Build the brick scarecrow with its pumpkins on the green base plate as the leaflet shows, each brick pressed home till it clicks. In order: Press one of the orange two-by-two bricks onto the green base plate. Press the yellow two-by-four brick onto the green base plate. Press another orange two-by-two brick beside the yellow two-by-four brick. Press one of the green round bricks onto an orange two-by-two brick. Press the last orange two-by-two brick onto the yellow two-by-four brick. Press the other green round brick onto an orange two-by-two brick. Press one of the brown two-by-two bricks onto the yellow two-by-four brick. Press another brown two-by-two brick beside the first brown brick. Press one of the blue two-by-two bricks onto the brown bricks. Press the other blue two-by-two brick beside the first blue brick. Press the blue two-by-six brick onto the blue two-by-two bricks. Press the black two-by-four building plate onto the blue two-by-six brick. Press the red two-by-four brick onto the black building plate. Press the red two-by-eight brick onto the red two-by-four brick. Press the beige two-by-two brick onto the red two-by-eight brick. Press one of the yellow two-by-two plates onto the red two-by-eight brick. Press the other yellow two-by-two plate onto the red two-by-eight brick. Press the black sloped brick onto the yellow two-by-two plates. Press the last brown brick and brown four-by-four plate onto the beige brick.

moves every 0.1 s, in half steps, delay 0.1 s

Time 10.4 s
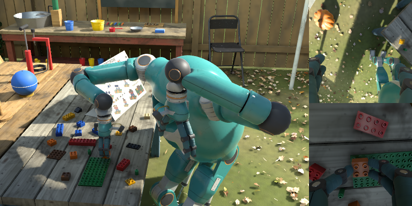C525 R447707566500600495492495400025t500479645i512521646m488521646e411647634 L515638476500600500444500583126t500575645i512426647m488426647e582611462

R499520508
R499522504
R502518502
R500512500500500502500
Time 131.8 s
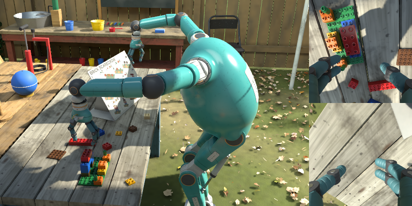C525 R470684808500600500423500436054t500464646i512535647m488535646e544614806 L425687562503600499406503535074t500546646i512455647m488455647e497623548

L488510541500536500500
L490510541500536500500
L490510541500534500500
L490512541500534500500
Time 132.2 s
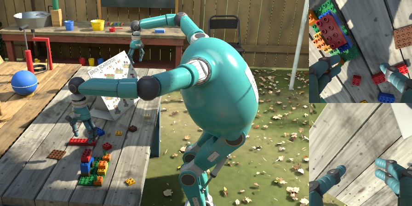C525 R470684808500600500424500436054t500464646i512535647m488535646e544614806 L423689571503600498420503559074t500546646i512455647m488455647e493625550

L488512541500536500500
L488510541500536500500
L490510541502536500500
L490512541500536500500
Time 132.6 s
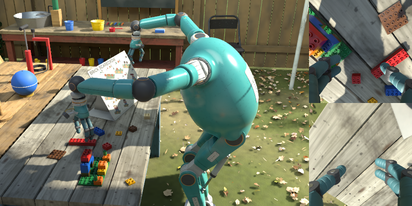C525 R470684808500600500423500436054t500464646i512535647m488535646e544614806 L420691580502600497438504579074t500546646i512455647m488455647e488628553

L488512541500534500500
L488512541500534500500
L489512539500536500500
L491516539500536500500
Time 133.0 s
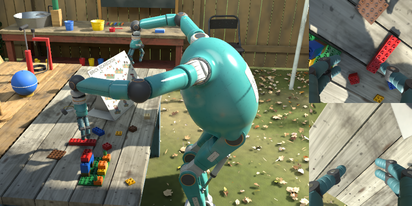C525 R470684808500600500423500436054t500464646i512535647m488535646e544614806 L418694589501600497461503592074t500546646i512455647m488455647e484631557

L491518539500536500500
L491520537500536500500
L491522535500534500500e484508519
L492528533500530500500
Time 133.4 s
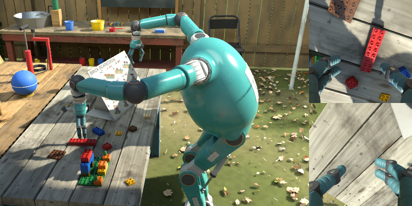C525 R470684808500600500423500436054t500464646i512535647m488535646e544614806 L416697597501600496488504599074t500546646i512455647m488455647e480634561

L493532527502524500500
L496536520502516500500
L498532510
L500526502
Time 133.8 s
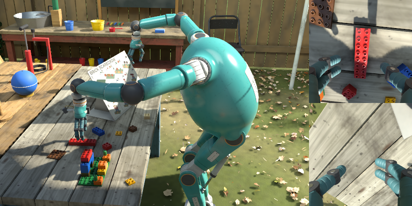C525 R470684808500600500424500436054t500464646i512535647m488535646e544613806 L414704603500600497506503600074t500546646i512455647m488455647e477637565

hold
hold
hold
L498508498t500493500i500507500m500508500
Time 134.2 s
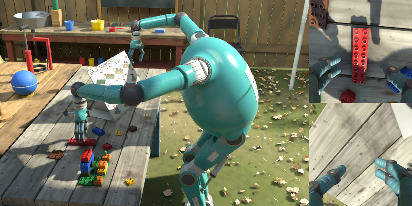C525 R470684808500600500424500436054t500464646i512535647m488535646e544613806 L414707604500600497507503600074t500546646i512455647m488455647e477639565

L496518497t500489500i500512500m500512500
L496526497t500489500i500512500m500512500
L496528499t500488500i500512500m500512500
L498522500t500488500i500512500m500512500
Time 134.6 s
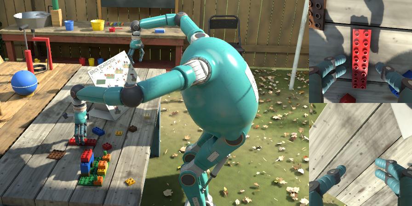C525 R470684808500600500423500436054t500464646i512535647m488535646e544613806 L413711603500600497507503600052t500536646i512466647m488466647e477640566

L500514500498500500500t500487500i500513500m500512500
L500506500t500496499i500503499m500502499
Lt500487496i500510497m500509497
Lt500498499i500502499m500503500
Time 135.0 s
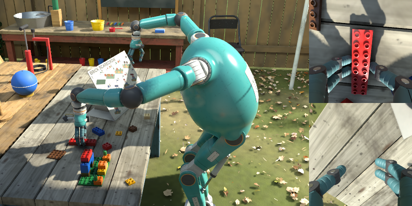C525 R470684808500600500423500436054t500464646i512535647m488535646e544613806 L413714603500600496506504600030t500524646i512477647m488476646e476642567

Lt500488497i500510498m500509499
Lt500479492i500517495m500516495
Lt500472487i500522492m500521492
L500496500
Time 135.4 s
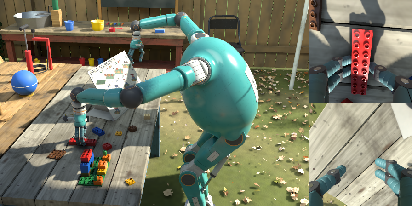C525 R470684808500600500423500436054t500464646i512535647m488535646e544613806 L413714603500600496506504600026t500522645i512479646m488478646e476642567

L500486500t500474488i500522492
L500472500m500521492
L501450496
L502434490500498500500
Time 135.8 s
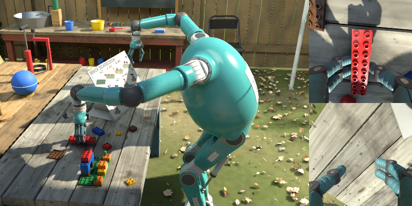C525 R470684808500600500423500436054t500464646i512535647m488535646e544613806 L413710603500600496507504600025t500521645i512479646m488478646e476641566

L506428479500492500500
L508434469500486500500
L509450465500476498500
L508466467500466498500
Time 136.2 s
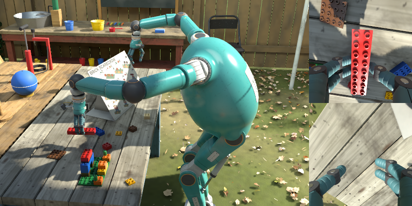C525 R470684808500600500424500436054t500464646i512535647m488535646e544613806 L415695598500600496499504600025t500521645i512479646m488478646e479634563

L511478465500464500500
L511482463500464500500
L512486459500464500500
L510488459500464498500
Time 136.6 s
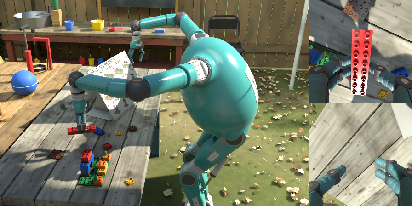C525 R470684808500600500424500436054t500464646i512535647m488535646e544613806 L417690590501600497472503596025t500521645i512479646m488478646e483630559

L512490459500464498500
L512492459498464500500
L512494457498464500500
L512494459500464500500
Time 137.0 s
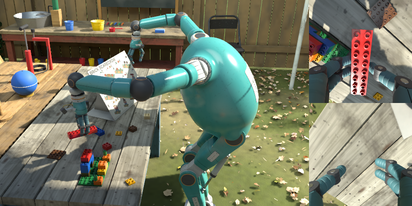C525 R470684808500600500424500436054t500464646i512535647m488535646e544613806 L419688581503600497447504585025t500521645i512479646m488478646e487628555

L512494457500462500500
L512494457500464500500
L512494457500464500500
L512494459500464500500
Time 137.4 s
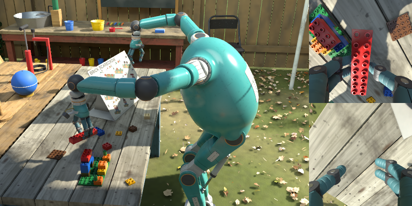C525 R470684808500600500423500436054t500464646i512535647m488535646e544613806 L422687571504600498423504564025t500521645i512479646m488478646e492625550

L512494459500464498500
L512494457498464498500
L512496457498464500500
L512496459500464500500
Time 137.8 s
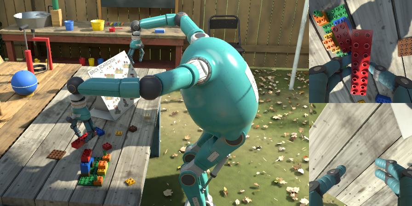C525 R470684808500600500423500436054t500464646i512535647m488535646e544613806 L425686563505600499410505544025t500521645i512479646m488478646e495624549

L512496457500464500500
L512498457500464500500
L511500463500468500500
L508504469500474500500
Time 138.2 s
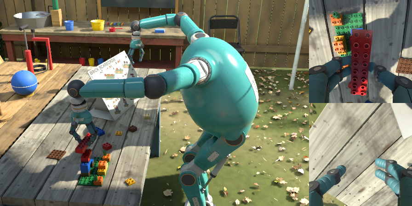C525 R470684808500600500424500436054t500464646i512535647m488535646e544613806 L427685554505600501402505518025t500521645i512479646m488478646e499622547

L506510477500484500500
L505514485498492500500
L503510493
hold
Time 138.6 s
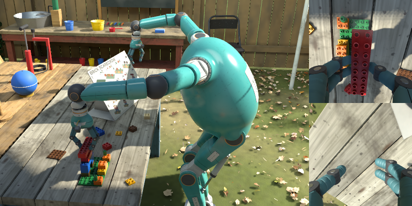C525 R470684808500600500423500436054t500464646i512535647m488535646e544613806 L429688549505600501400505507025t500521645i512479646m488478646e500622546

hold
hold
hold
L498500502
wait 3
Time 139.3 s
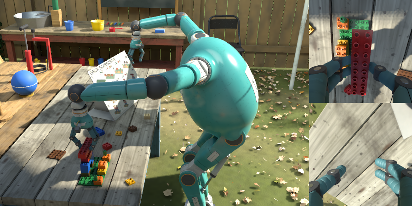C525 R470684808500600500423500436054t500464646i512535647m488535646e544613806 L429688550505600500400505508025t500521645i512479646m488478646e500622546

L500510502502500500500
L500522502
L500522500
L498514500t500475489m500522491
L500512500
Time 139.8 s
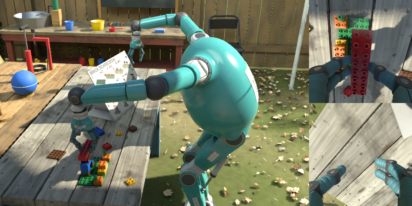C525 R470684808500600500424500436054t500464646i512535647m488535646e544613806 L428691550505600501400505508025t500521645i512479646m488478646e500623546

L500518500
L500526500
L500534500
L500534500t500474488m500520493
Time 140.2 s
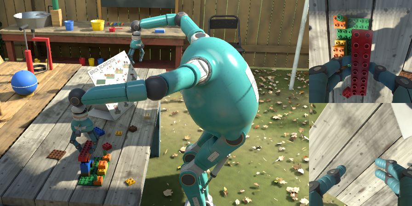C525 R471684808499600500424500436054t500464646i512535647m488535646e544613806 L428692550504600501400504507025t500521645i512479646m488479646e500623546

hold
L500528500500500498500
hold
L502524500t500480492i500517495m500516495
L500512500t500493498i500506499m500506499
L500500500t500501500i500499500m500499500
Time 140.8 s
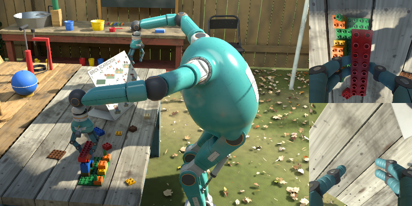C525 R471684808500600500424500436054t500464646i512535647m488535646e544613806 L428693550504600501400504507025t500521644i512478646m488478645e500624546

L500500500t500502500i500498500m500498500
L500500500t500503500i500497500m500497500
Lt500504500i500497500m500497500
Lt500512500i500489500m500489500
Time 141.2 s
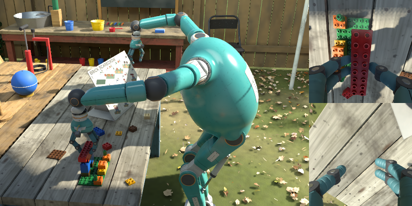C525 R470684808500600500423500436054t500464646i512535647m488535646e544613806 L428692550505600501400505507031t500524645i512476646m488475646e500624546

Lt500511501m500491501
Li500493500
hold
L500496500t500505500i500495500m500495500
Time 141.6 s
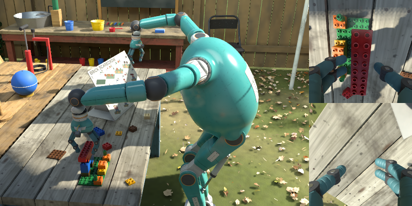C525 R470684808500600500423500436054t500464646i512535647m488535646e544613806 L428692550505600501400505507052t500535645i512466646m488466647e500623546

L500482500t500511500i500489500m500489500
L503466507
L512452523
L524452543
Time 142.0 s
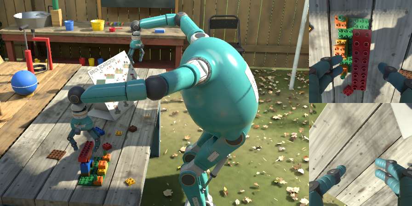C525 R470684808500600500423500436054t500464646i512535647m488535646e544613806 L428689550504600501400504507069t500544646i512458647m488458647e500622546

L538470570500498500500
L546492590
L551510597
L551518599500498500500
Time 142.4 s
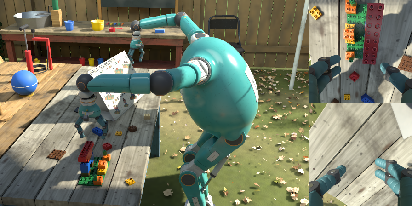C525 R470684808500600500423500436054t500464646i512535647m488535646e544613806 L437682567504600501400504507073t500546646i512455646m488455647e506616544

L551520597
L551520595502498498500
L551522597502498498500e487504506
L551522597
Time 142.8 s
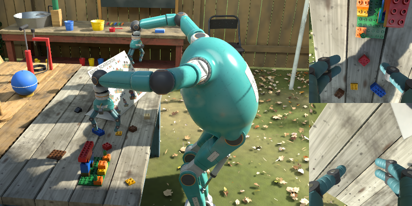C525 R470684808500600500423500436054t500464646i512535647m488535646e544613806 L447686585504600500400504505073t500546646i512455646m488455647e506616544

L549518597500498500500
L551520597
L551520597502498500500
L549520595
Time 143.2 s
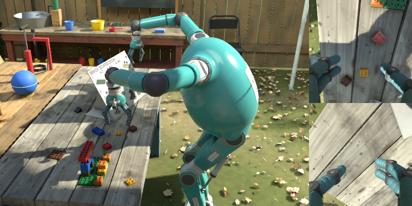C525 R470684808500600500423500436054t500464646i512535647m488535646e544614806 L458690607504600500400504504073t500546646i512455646m488455647e499620547

L549520595500498498500e437536543
L551520597500498498500
L551520597500498500500
L551520597
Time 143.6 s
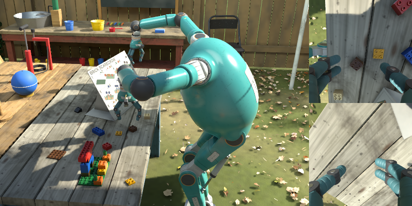C525 R470684808500600500423500436054t500464646i512535647m488535646e544614806 L469695627504600500400504503073t500546646i512455646m488455647e486629555

L551520595500498500500
L551520595
L551520597502496498500e446542602
L550522593e458538606
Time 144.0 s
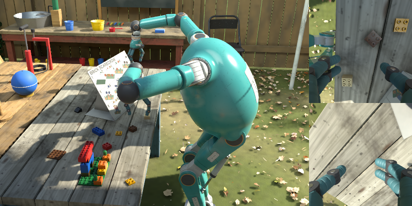C525 R470684808500600500423500436054t500464646i512535647m488535646e544614806 L480699648503600500400503502073t500546646i512455646m488455647e471640574

L543524583e469536600
L536524568
L524524543500498500500
L512522523
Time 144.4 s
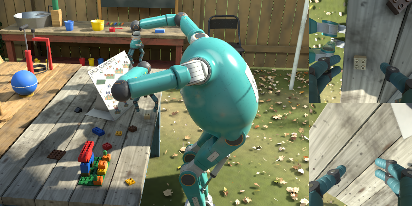C525 R470684808500600500424500436054t500464646i512535647m488535646e544614806 L489704667504600500400504501073t500546646i512455646m488455647e464648595

L504514509
hold
hold
hold
hold
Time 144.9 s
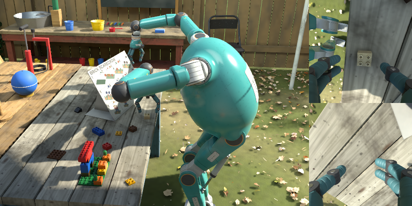C525 R470684808500600500424500436054t500464646i512535647m488535646e544614806 L491707670504600500400504500073t500546646i512455646m488455647e463650599

L496510497t500494500i500506500m500506500
L493520497t500488500i500512500m500512500
L492528499t500488500i500512500m500512500
L494530499t500488500i500512500m500512500
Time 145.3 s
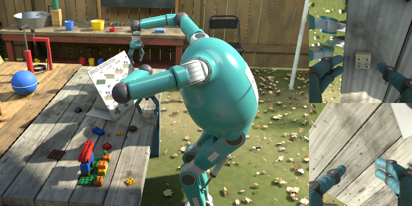C525 R470684808500600500423500436054t500464646i512535647m488535646e544614806 L490710669504600500400504500058t500538646i512462647m488463647e464651598

L496524499t500488500i500512500m500512500
L498514500t500488500i500512500m500512500
Lt500492500i500508500m500508500
Lt500492498i500506499m500506499
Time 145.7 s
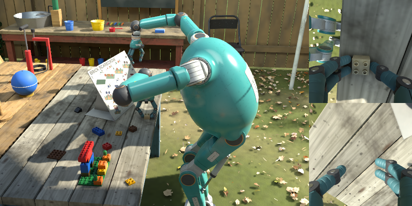C525 R470684808500600500423500436054t500464646i512535647m488535646e544614806 L489714669504600500400504500030t500524646i512476647m488476647e465654597

Lt500484494i500512496m500513496
Lt500475488i500519493m500520492
Lt500474488i500520493m500521492
Lt500474488i500521492m500522492
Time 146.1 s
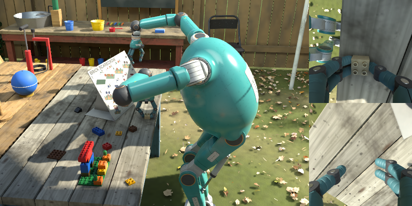C525 R470684808500600500423500436054t500464646i512535647m488535646e544614806 L489714669504600500400504500026t500521645i512478646m488478646e465654597

L500498500
L500484500
L499468496
L491450484
